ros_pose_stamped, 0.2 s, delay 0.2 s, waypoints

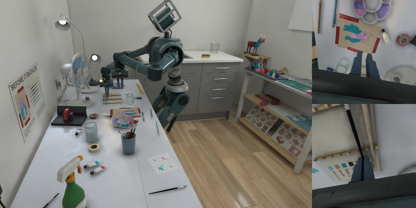R 513 -94 31, 0 -19 -98, 100 0 -1, 3. L 418 251 202, -1 0 -100, 100 -1 -1, 12. Base. Camera 495 1587 685, -22 -88 -42, -97 23 3
right_pose: {position: {x: 0.5132, y: -0.0939, z: 0.0311}, orientation: {x: 0.703, y: 0.704, z: -0.070, w: 0.067}}
right_gripper: {position: 0.0033}
left_pose: {position: {x: 0.4176, y: 0.2514, z: 0.2019}, orientation: {x: -0.712, y: -0.702, z: 0.001, w: 0.003}}
left_gripper: {position: 0.0116}
base: {forward: 0.0000, left: 0.0000, turn_left: 0.000}

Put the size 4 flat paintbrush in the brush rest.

right_pose: {position: {x: 0.5137, y: -0.0933, z: 0.0216}, orientation: {x: 0.702, y: 0.706, z: -0.070, w: 0.068}}
right_gripper: {position: 0.0000}
left_pose: {position: {x: 0.4174, y: 0.2519, z: 0.2024}, orientation: {x: -0.712, y: -0.702, z: 0.000, w: 0.003}}
base: {forward: 0.0001, left: -0.0002, turn_left: 0.000}
